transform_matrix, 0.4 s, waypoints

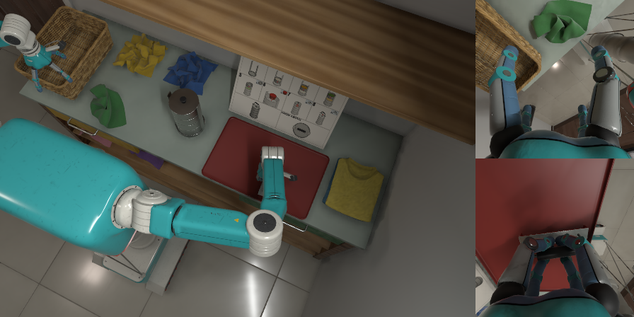R 354 -523 63, 0 -1 -100, -69 72 -1, 6, tips 0 -9 123, 10 0 122, 0 10 122, -9 0 122. L 339 298 275, -1 0 -100, 0 -100 0, 126, tips 0 73 123, 73 0 123, 0 -73 123, -73 0 123. Base. Camera -44 -583 1330, 31 14 -94, 40 -92 0
right matrix: -0.721 -0.693 -0.001 0.354 -0.693 0.721 -0.010 -0.523 0.008 -0.006 -1.000 0.063; gripper: 0.006; thumb: 0.000 -0.009 0.123; index: 0.010 0.000 0.122; middle: 0.000 0.010 0.122; ring: -0.009 0.000 0.122
left matrix: 1.000 0.003 -0.005 0.339 0.003 -1.000 -0.004 0.298 -0.005 0.003 -1.000 0.275; gripper: 0.126; thumb: 0.000 0.073 0.123; index: 0.073 0.000 0.123; middle: 0.000 -0.073 0.123; ring: -0.073 0.000 0.123
base: 0.000 0.000 0.000

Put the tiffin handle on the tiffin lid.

right matrix: -0.721 -0.693 -0.001 0.354 -0.693 0.721 -0.010 -0.522 0.008 -0.006 -1.000 0.089; gripper: 0.001; thumb: 0.000 -0.008 0.123; index: 0.005 0.000 0.123; middle: 0.000 0.009 0.123; ring: -0.008 0.000 0.124
left matrix: 1.000 0.003 -0.007 0.338 0.003 -1.000 -0.004 0.298 -0.007 0.004 -1.000 0.275
